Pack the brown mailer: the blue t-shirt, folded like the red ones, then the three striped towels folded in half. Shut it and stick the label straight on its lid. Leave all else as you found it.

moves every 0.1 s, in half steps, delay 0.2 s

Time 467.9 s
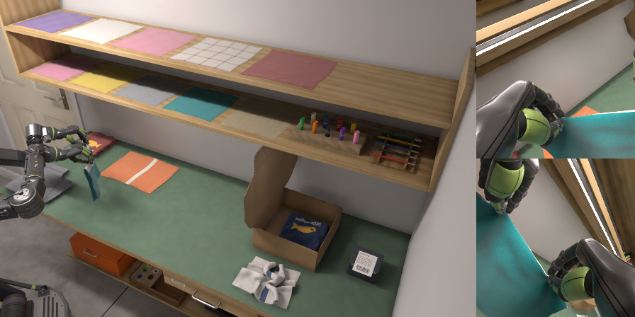C535 R335757613550585519560451563000t516547621i522558625m504557624r487554621l472556609e319732514 L322757648549585519438550440000t516457622i522443625m504445624r488449622l473447610e249789657

hold
hold
R499498497
hold
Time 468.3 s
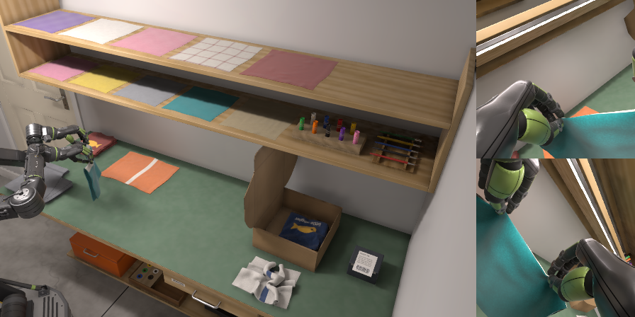C535 R335757614550585519560451563000t516547621i522558625m504557624r487554621l472556609e319732514 L322757648549585519437549440000t516457622i522443625m504445624r488449622l473447610e249789657

hold
hold
hold
hold
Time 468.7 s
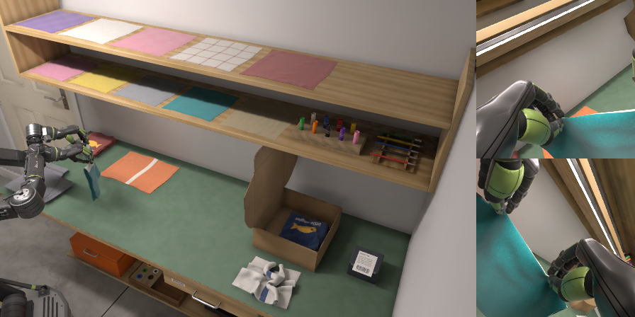C535 R335757614550585519560451563000t516547621i522558625m504557624r487554621l472556609e319732514 L322757648549585519437549440000t516457622i522443625m504445624r488449622l473447610e249789657

hold
hold
hold
hold
hold
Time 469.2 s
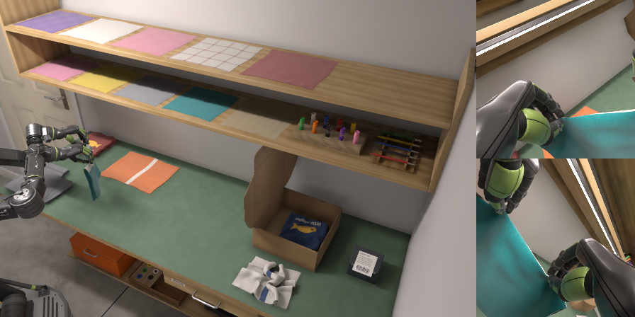C535 R335757614550585519560451563000t516547621i522558625m504557624r487554621l472556609e319732514 L322757648549585519437549440000t516457622i522443625m504445624r488449622l473447610e249789657

hold
R497498498e503514499
Re506550506
Re506578515
Re501590519 Le500498500
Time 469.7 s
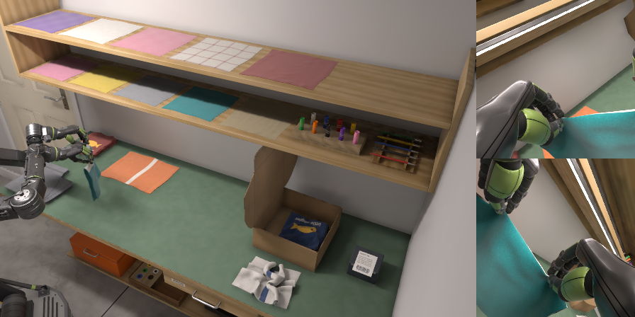C535 R335757614550585519560451563000t516547621i522558625m504557624r487554621l472556609e319736514 L322757648549585519437549440000t516457622i522443625m504445624r488449622l473447610e249789657

Re494592527
R497498498498500499500e489590528
Re483586531
R498498499e476584535
